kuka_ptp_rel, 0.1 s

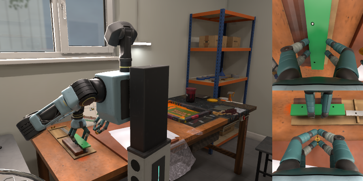R joints 23 46 -58 135 -129 62 -101, 308 2 77, 10 63 -77, 99 -16 1, 0, tips 19 -7 130, 19 7 130, -19 8 131, -19 -8 131. L joints 44 43 -69 127 -123 98 -24, 328 118 47, -1 0 -100, -16 -99 0, 40, tips 19 28 130, 19 -28 131, -19 -28 131, -19 28 131. Torso joints 683. Base. Camera -648 698 574, 66 -73 -21, -74 -67 0

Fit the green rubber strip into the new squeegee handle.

L: GRIP(24.5)
